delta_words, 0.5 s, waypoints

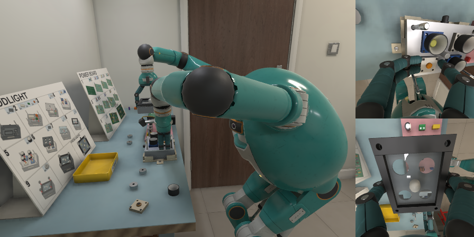R -137 206 964, 3 100 0, 100 -3 8, 105, tips 0 -62 146, 12 60 147, -12 60 147. L -60 318 707, -2 97 25, -7 -25 96, 36, tips 0 58 145, 12 5 136, -12 5 135. Base. Camera 365, -1 28 96, 100 3 0

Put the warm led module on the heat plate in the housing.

R up 1 close 15t500515502i500490501m500486502 L right 1 up 8 near 2 tipaway 0 open 6t500500500i500494504m500494504 B500500500
